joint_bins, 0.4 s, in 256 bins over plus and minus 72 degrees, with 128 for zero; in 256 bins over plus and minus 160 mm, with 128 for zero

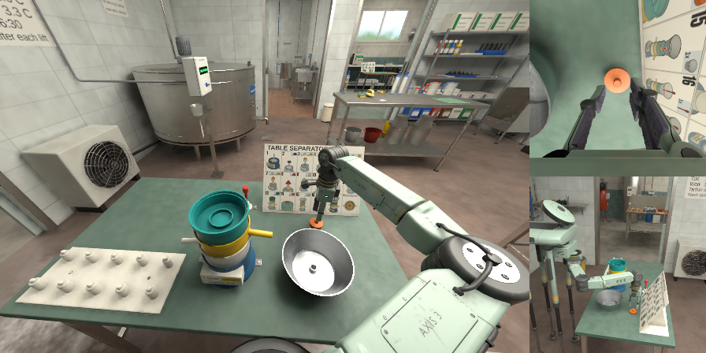R joints 66 95 -87 93 -84 93 -53, 738 -178 69, 0 0 -100, 99 -17 0, 40. Torso joints 608. Base. Camera 244 5 588, 81 5 -58, 6 -100 0

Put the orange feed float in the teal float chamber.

128 124 123 129 124 124 128 77 128 128 128 128
